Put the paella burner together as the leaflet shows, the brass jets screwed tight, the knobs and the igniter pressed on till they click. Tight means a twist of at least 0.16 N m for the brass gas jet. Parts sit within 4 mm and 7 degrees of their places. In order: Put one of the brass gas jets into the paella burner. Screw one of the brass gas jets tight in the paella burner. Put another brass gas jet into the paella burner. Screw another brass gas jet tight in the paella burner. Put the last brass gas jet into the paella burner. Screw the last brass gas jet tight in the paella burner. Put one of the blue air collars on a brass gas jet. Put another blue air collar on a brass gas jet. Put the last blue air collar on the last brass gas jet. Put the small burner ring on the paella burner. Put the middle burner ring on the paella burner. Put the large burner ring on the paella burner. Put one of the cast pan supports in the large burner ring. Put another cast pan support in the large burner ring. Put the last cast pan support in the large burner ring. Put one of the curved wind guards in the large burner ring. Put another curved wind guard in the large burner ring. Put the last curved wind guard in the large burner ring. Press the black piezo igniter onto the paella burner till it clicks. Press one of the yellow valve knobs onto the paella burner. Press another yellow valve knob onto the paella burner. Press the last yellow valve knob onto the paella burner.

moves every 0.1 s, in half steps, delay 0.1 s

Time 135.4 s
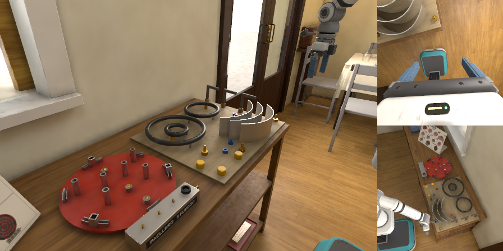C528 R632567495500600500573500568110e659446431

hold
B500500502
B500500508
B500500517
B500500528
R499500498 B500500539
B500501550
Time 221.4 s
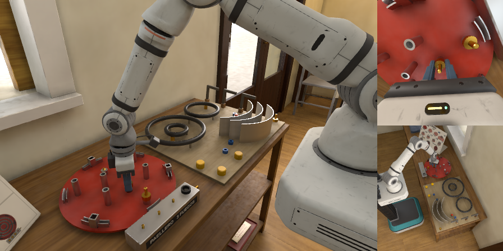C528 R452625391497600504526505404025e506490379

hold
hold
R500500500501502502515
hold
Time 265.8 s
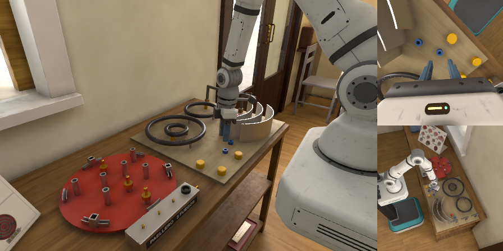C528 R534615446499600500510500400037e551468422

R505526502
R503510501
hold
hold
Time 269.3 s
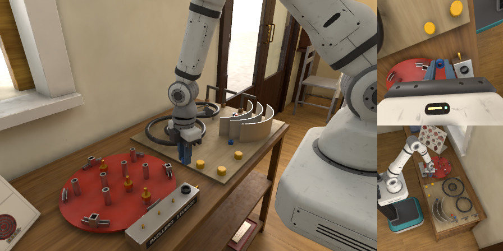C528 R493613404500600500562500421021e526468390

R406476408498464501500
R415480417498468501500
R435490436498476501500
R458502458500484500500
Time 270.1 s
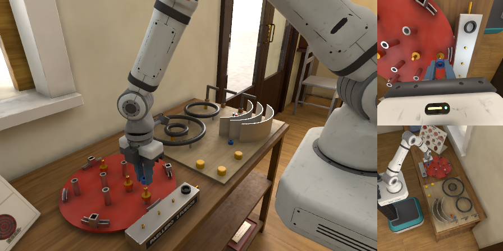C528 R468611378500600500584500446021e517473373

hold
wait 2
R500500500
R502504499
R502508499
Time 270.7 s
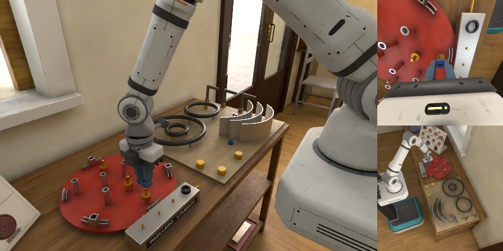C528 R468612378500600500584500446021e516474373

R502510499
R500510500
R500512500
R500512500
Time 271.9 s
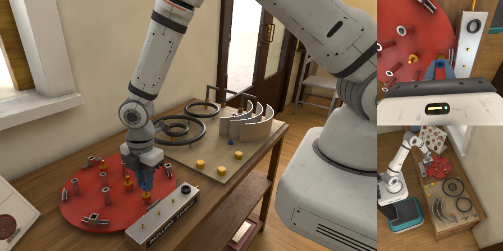C528 R468615378500600500584500446021e515476373

R500480500
R500482500
hold
hold
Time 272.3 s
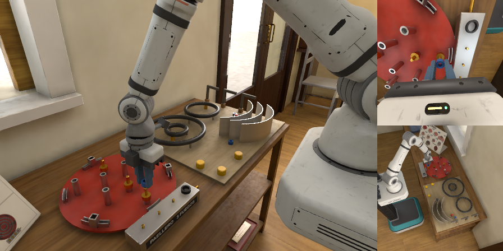C528 R468612378499600500584501446021e516474373

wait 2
R500502500
R500506500
R500510500
R502512499
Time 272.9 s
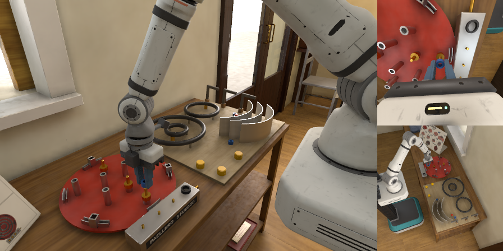C528 R468613378500600500584500446021e516475373

R502512499
R500510500
R500510500
R500512500
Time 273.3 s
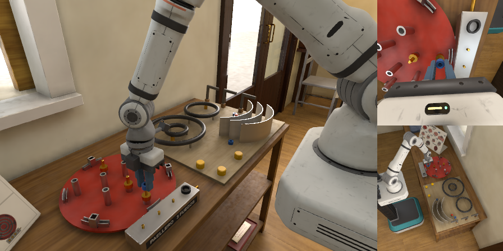C528 R468615378500600500584500446021e515476373

R500510500
R500510500
R500510500
R500512500
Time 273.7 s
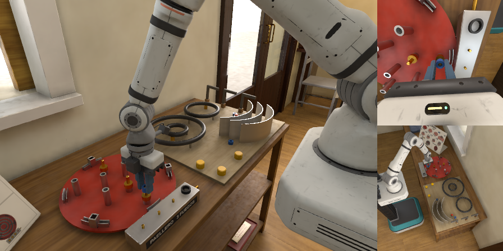C528 R468618378500600500584500446021e514478373

R500510500
R500510500
R500510500
R500512500
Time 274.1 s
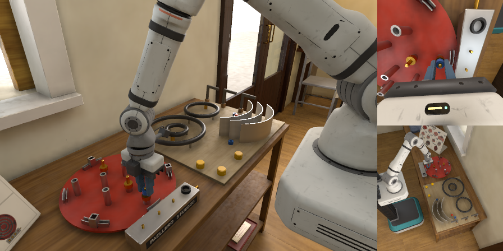C528 R468620378500600500584500446021e512480373

R500508500
R500504500
R500500500
hold
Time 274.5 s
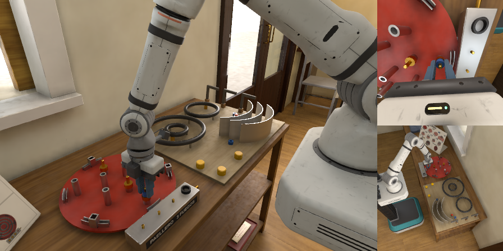C528 R468621378500600500584500446021e512481373

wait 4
R502500499500500500516
hold
hold
hold
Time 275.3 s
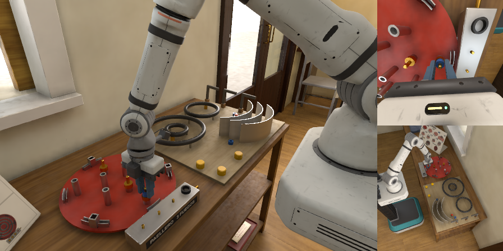C528 R468621378500600500584500446028e512481373

hold
hold
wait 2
R500476500
R501452502
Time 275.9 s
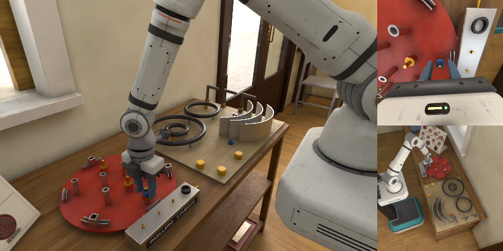C528 R468621378500600500584500446037e512481373

R506446508
R517458516
R534478539
R555492562
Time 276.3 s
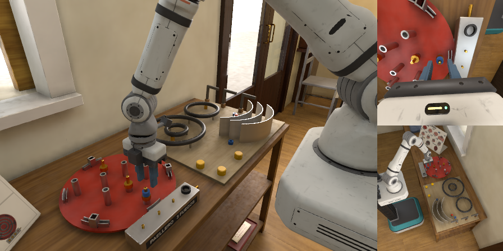C528 R471612381499600500584501446037e517474374

R577502585
R590504599
R595506605
R596504607
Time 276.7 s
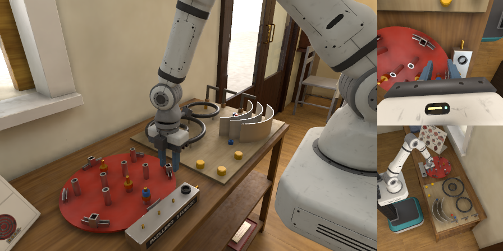C528 R487612399499600500584501446037e523469385

R596504607
R597506608
R597506608
R596506607
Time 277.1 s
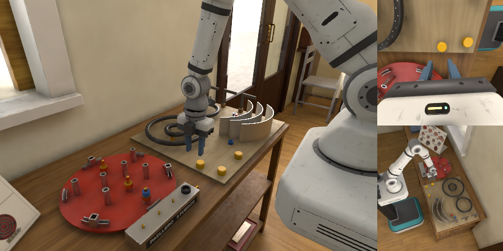C528 R506613421499600500584501446037e532467401

R596506607499500498500
R597506608
R597506608
R595506603
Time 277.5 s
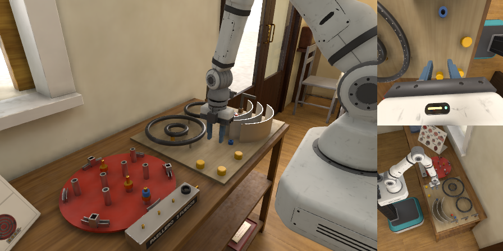C528 R526614444499600499584500446037e545468418

R581506589
R564508573
R539518548
R519526526
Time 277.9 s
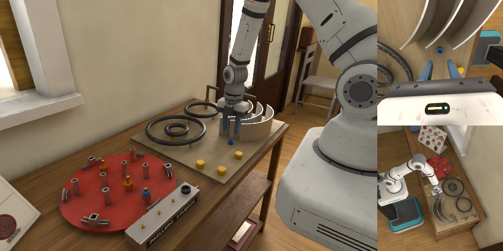C528 R542616461500600499584500446037e557471430

R507518510
hold
R500500500
hold
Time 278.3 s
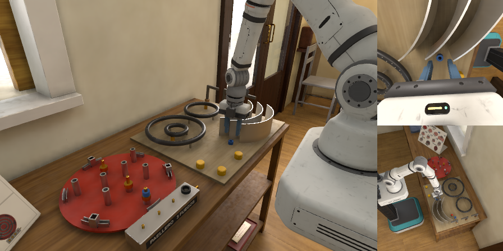C528 R543619463500600499584500446037e558474433

hold
hold
hold
R497514499
R496528497
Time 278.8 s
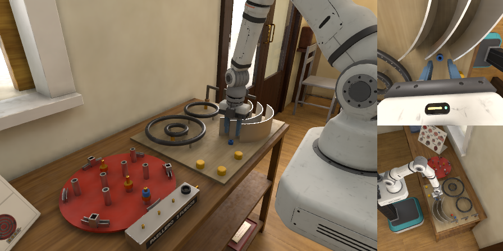C528 R543619463500600500584500446037e558474433

R496540497
R499542498
R500538500
R500528500
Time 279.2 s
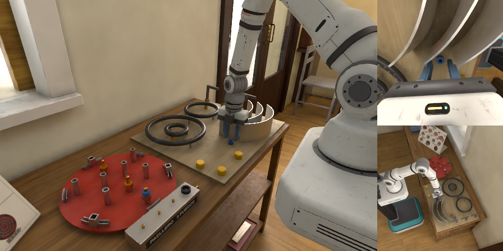C528 R543626462500600499584500446037e556480437

R500516500
hold
hold
R500500500501502502463
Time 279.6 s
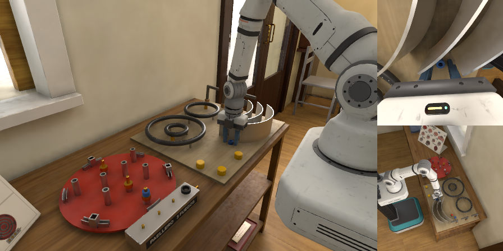C528 R543630462500600500584500446037e555483439

hold
R502498499500500500500
hold
hold
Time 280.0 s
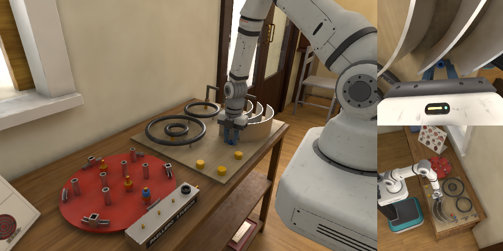C528 R543630462499600500584500445024e555483439

hold
hold
hold
R497480499
R493462495500498500500
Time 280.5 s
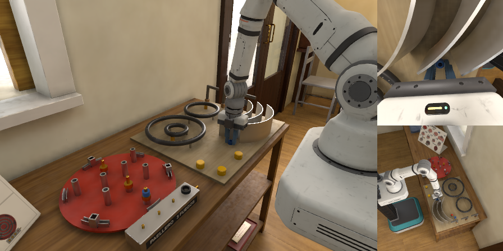C528 R543630462500600500584500446021e555483439

R478460482502494499500
R458472465500490500500
R428478444500482500500
R405478428500476500500
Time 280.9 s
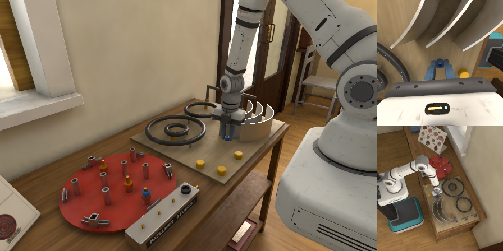C528 R536623457500600500587500450021e553477433

R392478415500472500500
R388478412498472501500
R387478413498472501500
R384476412498472501500
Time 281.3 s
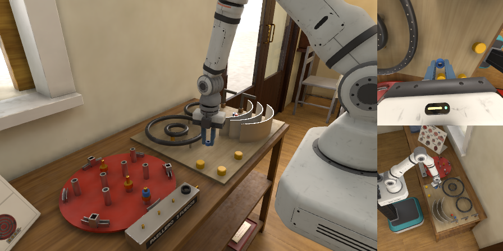C528 R514618440500600500595500468021e539473419

R386476411499472503500
R384476412499472503500
R386478411500472500500
R384478412500472500500
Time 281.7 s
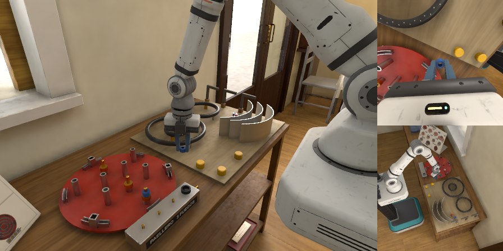C528 R491614421500600500599500488021e528472403

R386478411498472501500
R387478413498472501500
R390478416498472501500
R398480423499474503500
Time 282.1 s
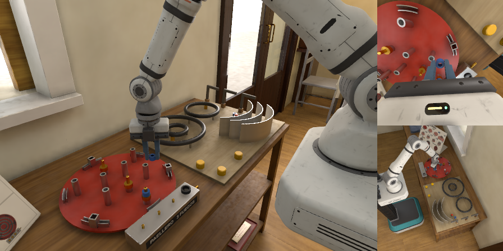C528 R467609403500600501600500508021e520474388

R425490441499480503500
R449502460500488500500
R473522480500494500500
R488534493
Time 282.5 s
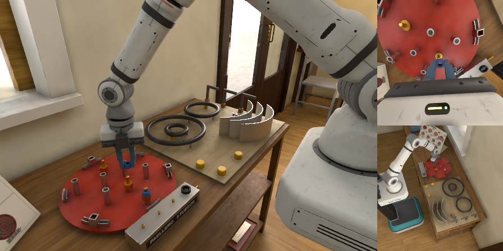C528 R453608391500600500598500520021e514479380

R497526499
R500508500
hold
hold
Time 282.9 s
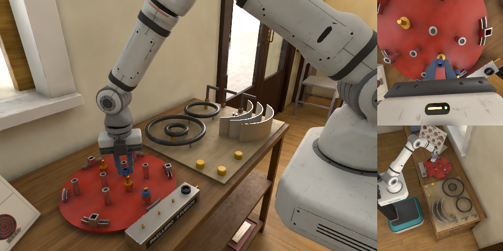C528 R452612391499600500598500521021e511482380

hold
R500502500
R502506499
R504510498
R504512498500498500500
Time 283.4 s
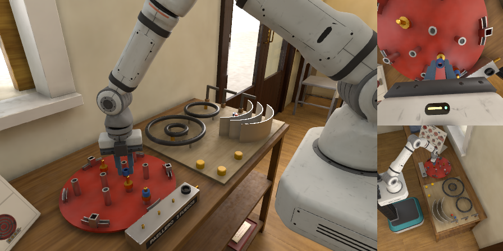C528 R452613391499600500598500521021e511483380

R504512498
R502512499
R500510500
R500510500
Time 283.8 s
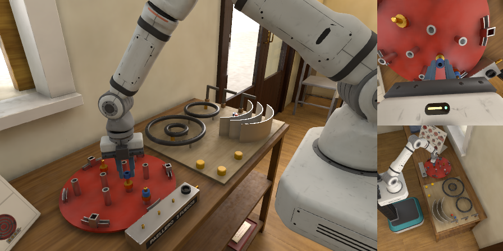C528 R453616391499600500598500522021e510484380

R500510500
R500512500
R500512500
R500512500
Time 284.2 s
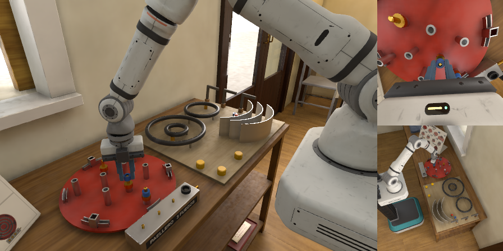C528 R453618391500600500598500522021e509486380

R500510500
R500510500
R500510500
R500512500
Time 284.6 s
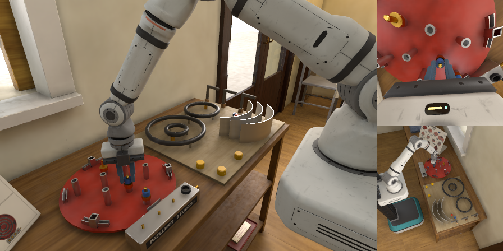C528 R453620391499600500598500522021e508487380

R500510500
hold
R500500500
hold
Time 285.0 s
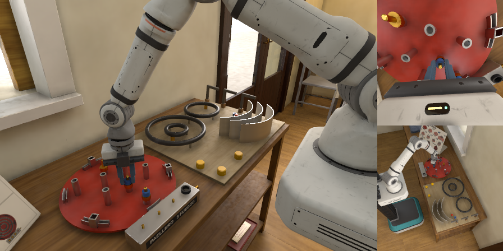C528 R453621391499600500598500522021e508488380

hold
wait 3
R500500500500500500516
hold
hold
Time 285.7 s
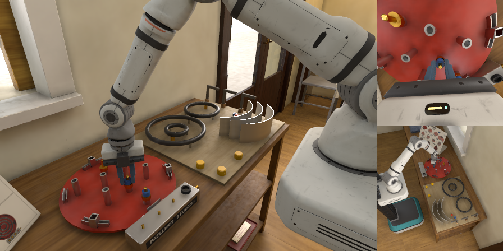C528 R453621391499600500598500522023e508488380

hold
hold
hold
R500476500
R503454501
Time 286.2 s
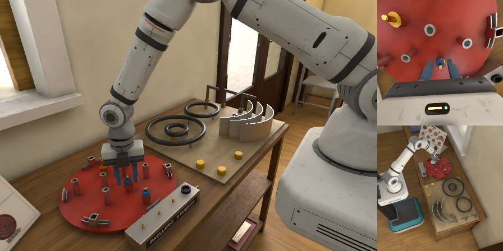C528 R453621391499600500598500522037e508488380

R505446506
R512458516
R526476536
R543490557
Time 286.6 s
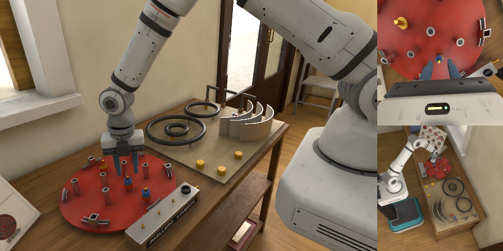C528 R454612392499600500598501522037e512482380

R563498583
R578502600
R584502608
R584502608500502500500
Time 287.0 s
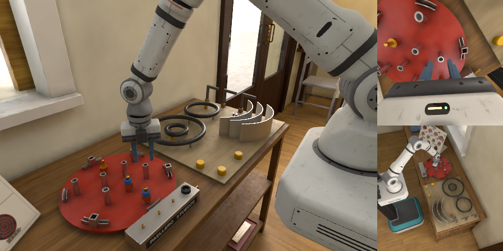C528 R466611408499600500598501522037e518477390

R584502608
R585504610
R585504610
R582502609
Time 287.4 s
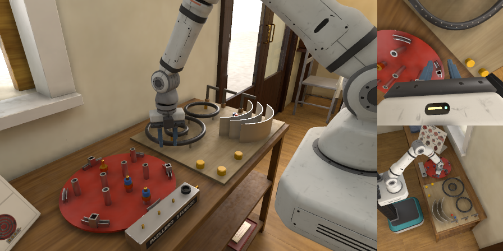C528 R483612431499600500598501521037e526475405

R582502609
R584504608
R585504610
R583502611
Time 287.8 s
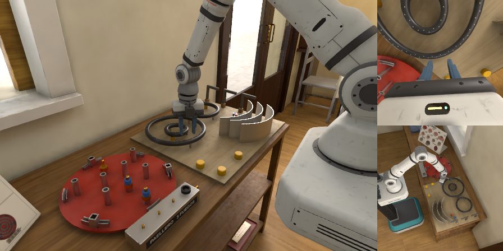C528 R500613454499600500598501521037e537476419

R582502609
R582502609
R584504608
R585504610
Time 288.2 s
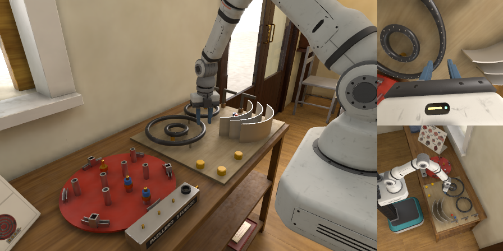C528 R517613477499600500598501521037e548479432

R585504610499502498500
R583502611
R582502609
R582504609
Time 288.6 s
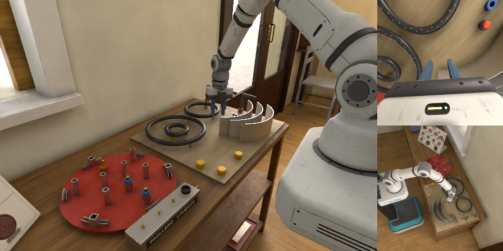C528 R534614500500600499598500520037e559486443

R582504609
R580504606
R568504589
R553506568
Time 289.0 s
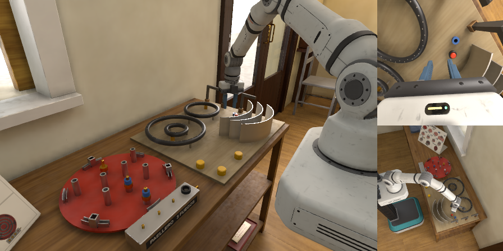C528 R551615522500600499598500520037e570497453

R532516542
R515524522
R503520507
R501508502
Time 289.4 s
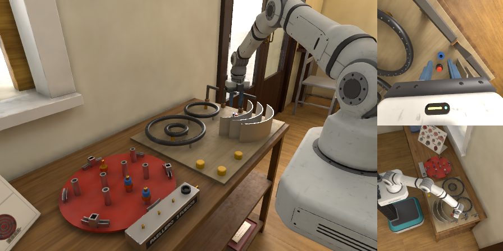C528 R559618533500600499598500520037e574507458

hold
hold
hold
R502514499
R502528499
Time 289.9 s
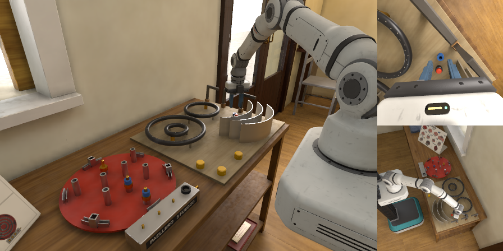C528 R559619533500600500598500520037e574507458

R502540499
R502542499
R502538499
R500538496500500500500
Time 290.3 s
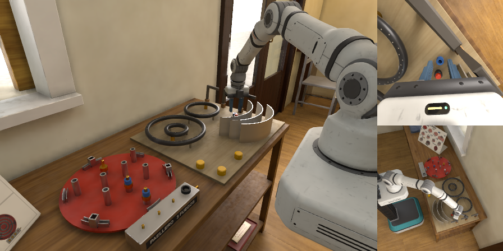C528 R560625533501600501598499520037e574512459

R500540496
R498538492494500505463
hold
hold
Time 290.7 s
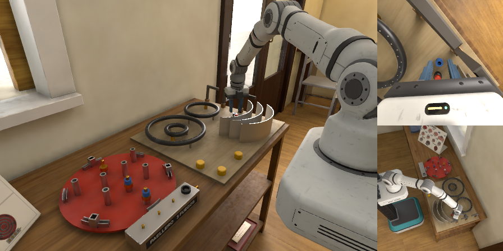C528 R560625534503600505598496520034e573512459

hold
hold
hold
hold
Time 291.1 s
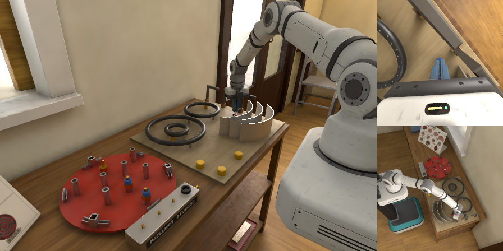C528 R560626534503600505598496520000e573511459

hold
hold
hold
R499536489488500508537
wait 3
